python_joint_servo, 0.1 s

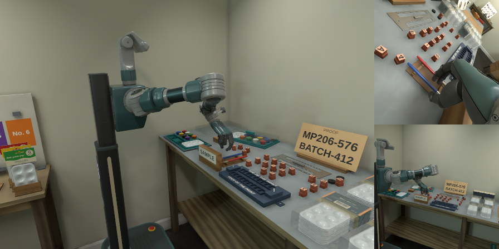R joints 111 51 -127 122 -112 95 -34, 452 -257 68, 0 1 -100, 26 -97 -1, 24, tips 16 29 124, 23 68 125, 6 68 125, -10 40 65, -21 39 59. Torso joints 629. Base. Camera -199 -1186 488, 42 87 -25, 90 -44 -4
arm.servo_j([1.934, 0.891, -2.224, 2.136, -1.949, 1.662, -0.594])
arm.gripper.move(0.024)
arm.move_thumb(0.016, 0.029, 0.124)
arm.move_index(0.023, 0.068, 0.125)
arm.move_middle(0.006, 0.068, 0.125)
arm.move_ring(-0.010, 0.040, 0.065)
arm.move_little(-0.021, 0.039, 0.059)
torso.move(0.629)
base.move(0.000, 0.000, 0.000)

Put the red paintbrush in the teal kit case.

arm.servo_j([1.926, 0.954, -2.230, 2.027, -1.906, 1.694, -0.566])
arm.gripper.move(0.019)
arm.move_thumb(0.015, 0.032, 0.123)
arm.move_index(0.023, 0.065, 0.125)
arm.move_middle(0.006, 0.065, 0.125)
arm.move_little(-0.021, 0.039, 0.058)
